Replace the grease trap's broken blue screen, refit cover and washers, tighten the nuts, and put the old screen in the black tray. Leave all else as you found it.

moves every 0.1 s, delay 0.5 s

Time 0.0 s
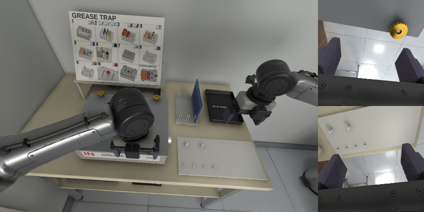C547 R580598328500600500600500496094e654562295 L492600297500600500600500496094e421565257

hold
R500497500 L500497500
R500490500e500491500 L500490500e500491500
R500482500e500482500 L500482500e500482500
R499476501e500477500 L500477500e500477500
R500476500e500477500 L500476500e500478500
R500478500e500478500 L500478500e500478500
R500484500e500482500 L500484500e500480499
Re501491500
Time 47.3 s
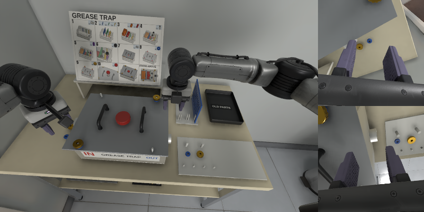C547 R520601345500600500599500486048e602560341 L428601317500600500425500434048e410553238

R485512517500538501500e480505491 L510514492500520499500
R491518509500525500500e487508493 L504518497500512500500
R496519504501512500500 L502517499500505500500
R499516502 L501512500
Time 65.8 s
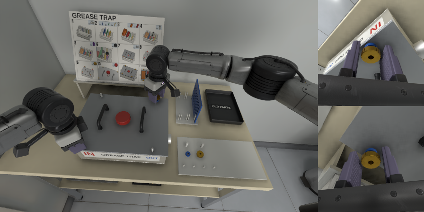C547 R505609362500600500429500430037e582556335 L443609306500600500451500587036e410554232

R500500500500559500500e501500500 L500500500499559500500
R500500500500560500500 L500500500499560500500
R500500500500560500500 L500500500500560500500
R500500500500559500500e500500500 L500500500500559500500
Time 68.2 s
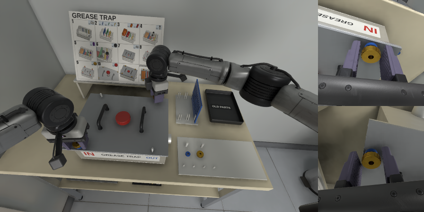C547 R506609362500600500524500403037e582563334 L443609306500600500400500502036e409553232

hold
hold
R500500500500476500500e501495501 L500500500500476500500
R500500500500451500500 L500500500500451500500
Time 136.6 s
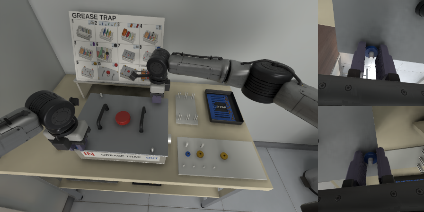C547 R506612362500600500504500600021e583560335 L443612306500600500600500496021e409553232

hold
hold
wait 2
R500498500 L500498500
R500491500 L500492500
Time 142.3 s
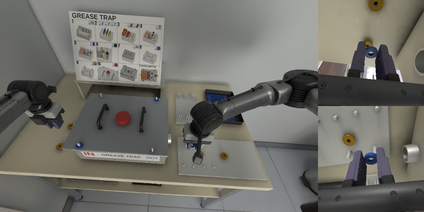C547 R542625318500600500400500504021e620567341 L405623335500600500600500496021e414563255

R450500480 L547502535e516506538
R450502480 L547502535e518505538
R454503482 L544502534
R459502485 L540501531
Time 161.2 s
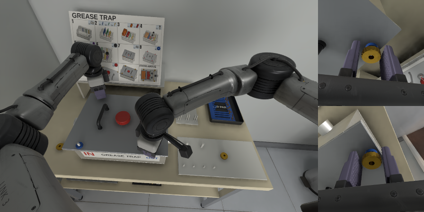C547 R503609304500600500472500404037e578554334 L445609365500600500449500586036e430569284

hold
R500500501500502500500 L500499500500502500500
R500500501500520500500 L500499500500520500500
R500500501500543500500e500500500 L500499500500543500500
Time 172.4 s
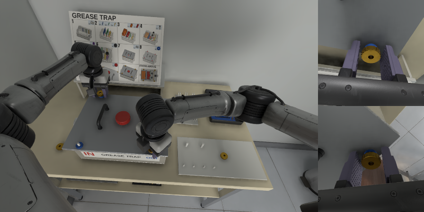C547 R503610304500600500570500429036e580577329 L445609364500600500400500497036e428560285

R500500500500441500500 L500501500499441500500
R500500500500441500500 L500501500499441500500
R500500500500441500500 L500499500500441500500e500500500
R500500500500441500500 L500500500500441500500
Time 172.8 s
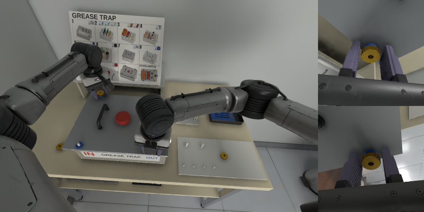C547 R503610304500600500600500494036e580572331 L445610364500600500427500431036e428561284

R500500500500441500500 L500500500500441500500
R500500500500441500500 L501501500500441500500
R500499500500441500500e498488502 L500500500500441500500e500501499
R500499500500441500500 L500500500500441500500
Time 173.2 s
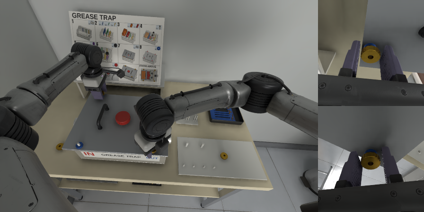C547 R503610304500600500568500573036e580567332 L445610365500600500506500400036e429562285

R500500500500441500500 L500499500500440500500
R500500500500441500500 L500500500499441500500
R500500500500441500500 L500500500500441500500
R500500500500441500500 L500500500500441500500e500502499
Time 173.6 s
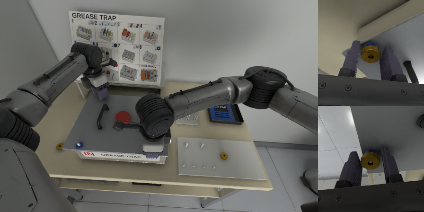C547 R503610304500600500488500599036e580563333 L445610364500600500580500441036e429564284

R500500500500440500500e500492501 L500500500500440500500
R500500500500441500500 L500500500500441500500
R500500500500441500500 L500500500500441500500
R500500500500441500500 L500500500500441500500
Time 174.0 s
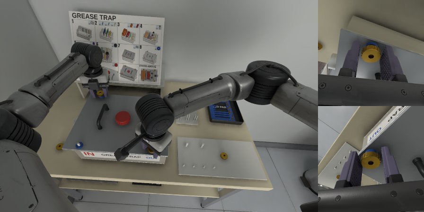C547 R503610304500600500416500554036e579559334 L445609364500600500597500524036e429565284

R500500500500441501500e498493500 L500500500500441500500
R500500500500441501500 L500500500500441500500
R500500500500441500500 L500500500500441500500e501503501
R500500500500443500464 L500501500500443500464
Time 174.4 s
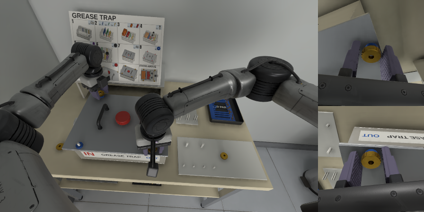C547 R503610304500600500405500470036e579556334 L445609365500600500543500590036e430566284

R499500500500461500500 L500500500500461500500
R500500500500483500500 L500500500500483500500
hold
hold
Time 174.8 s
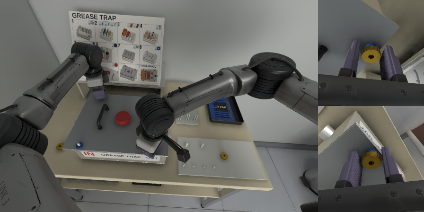C547 R503610304500600500462500408036e579554334 L445609365500600500459500591036e431569284

hold
R500499501500502500500 L500500500500502500500
R500500501500520500500 L500500500500520500500
R500500501500543500500 L501500500500543500500
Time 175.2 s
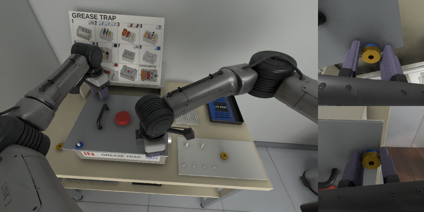C547 R503610304500600500518500402029e578553334 L445610364500600500416500554036e431570284

R500500501500556500500e501502500 L501500500500556500500e498493500
R500500501500559500500 L501500500500559500500
R500500501500560500500 L501500500500559500500
R500500501500560500500 L501500500500559500500
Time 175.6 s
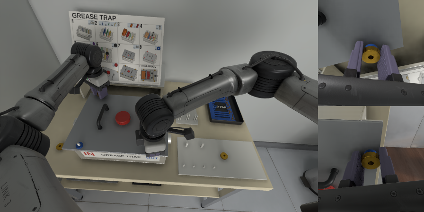C547 R503610304500600500518500402028e578553334 L445610364500600500416500555027e431570284

R500500501500559500500e500503500 L501500500500559500500e498494499
R500500500500559500500 L501500500500559500500
R500500500500560500500 L501500499500560500500
R500500500500560500500 L501500499500559500500
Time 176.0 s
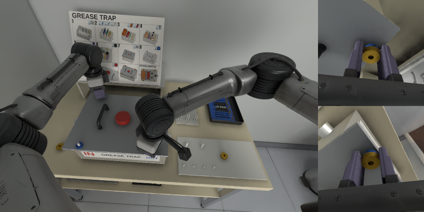C547 R503610304500600500448500415028e579554334 L445610365500600500474500597027e430568284

R500500500500559500500 L501500499500559500500e498494500
R500500501500559500500 L501500499500559500500
R500500501500559500500e502505500 L500500499500559500500
R500500501500560500500 L500500499500560500500
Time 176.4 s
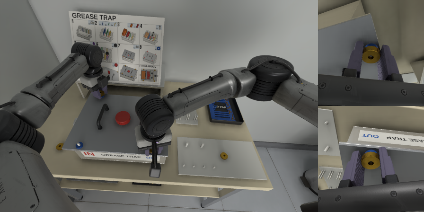C547 R503610304500600500401500486028e579557334 L445610365500600500558500582027e430566285

R500500501500560500500 L500500499500560500500
R500500501500559500500 L500500499500559500500
R500500501500559500500 L500500499500559500500
R500500501500559500500e501507499 L500500499500559500500e499495501
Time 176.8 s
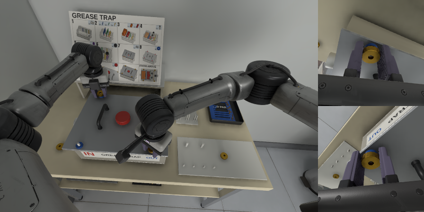C547 R503610304500600500426500567028e579560333 L445610365500600500600500508027e429564285

R500500501500560500500 L499500499500560500500
R500500501500560500500 L499500499500559500500
R500500501500559500500 L499500499500559500500
R500500501500559500500 L499500500500559500500e499495500
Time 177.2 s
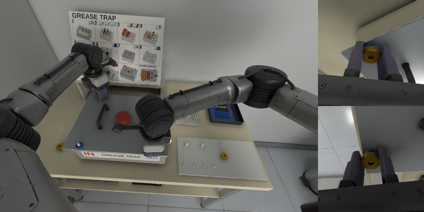C547 R503610304500600500504500600028e579563333 L446610365500600500570500428027e429563285

R500500501500560500500 L499500500500559500500
R500500501500559500500e501511497 L499500500500559500500
R500500501500559500500 L499500500500559500500
R500500501500558500500 L500500500500558500500
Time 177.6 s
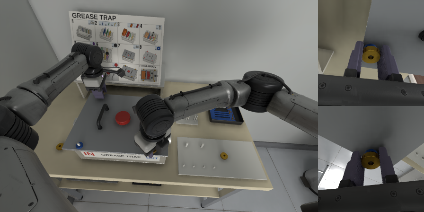C547 R503610304500600500580500561028e580568332 L446610365500600500490500401027e429562285

R500500501500540500500 L500500500500540500500
R500499501500516500500 L500500500500517500500
hold
hold
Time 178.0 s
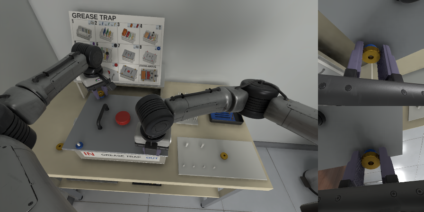C547 R503610304500600500598500478028e580573331 L446610364500600500417500444027e429560285

R500500500500500500500
hold
hold
hold
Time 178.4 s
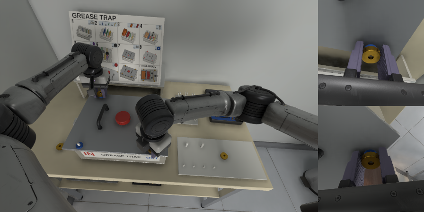C547 R503610304500600500570500428028e580577329 L445610364500600500400500498027e429560285

R500500500500499500510 L500500500500500500510
R500500500500500500508 L500500500500500500509
R500500500500500500500
hold
R500500500
hold
L500500501500499500500
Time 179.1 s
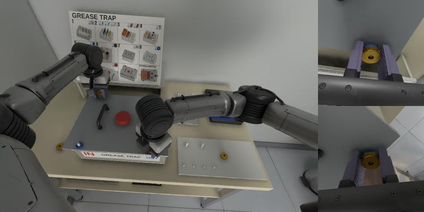C547 R503610304500600500570500428028e580577329 L445610364500600500400500499027e429560285

R500500500500486500500 L500500501500486500500
R500499501500464500500 L500500500500465500500
R500499501500450500500 L500500500500450500500
R500500500500446500500 L500500500500446500500
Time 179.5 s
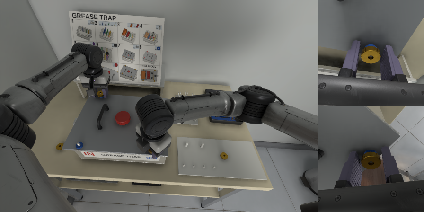C547 R503610304500600500570500428036e580577329 L445610364500600500400500499036e429560285

R500500500500446500500 L500500500500446500500e500501499
R500500500500446500500 L500500500500446500500
R500500500500446500500 L500500500500446500500
R500500500500446500500e500487504 L500500500500446500500
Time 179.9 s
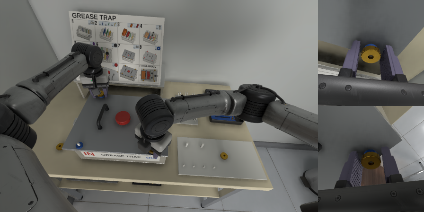C547 R503610304500600500585500447036e580576330 L445610365500600500403500475036e429561285

R501500500500446500500 L501500500500446500500
R500500500500446500500 L500500500500446500500e500500500
R500500500500447500500 L500500500500446500500
R500500500500446500500 L500500500500446500500
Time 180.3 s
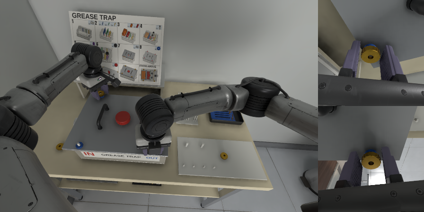C547 R503610304500600500597500524036e580571331 L445610365500600500451500413036e429562284

R500500500500446500500 L500501500499446500500
R500500500500446500500 L500500500499446500500
R500500500500446500500 L500500500500446500500e500501500
R500500500500446500500 L500500500500446500500
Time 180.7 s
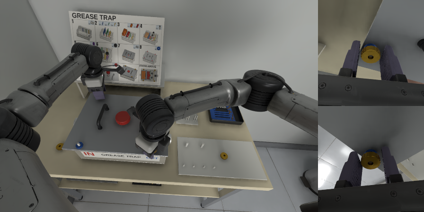C547 R503610304500600500550500586036e580566333 L446610365500600500528500404036e429563284

R500499500500446500500 L500499500500446500500
R500500500500446500464e499491501 L500500500500446500464
R500500500500460500500 L500500500500460500500
R500500500500481500500 L500500500500482500500
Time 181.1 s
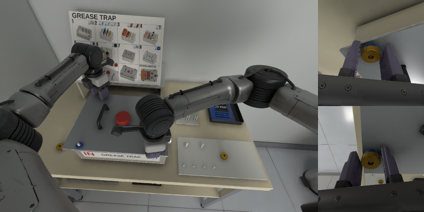C547 R503610304500600500474500596036e579562333 L445610365500600500588500453036e430565284

L500500500500496500500
R500500500
hold
R500500500500501500500
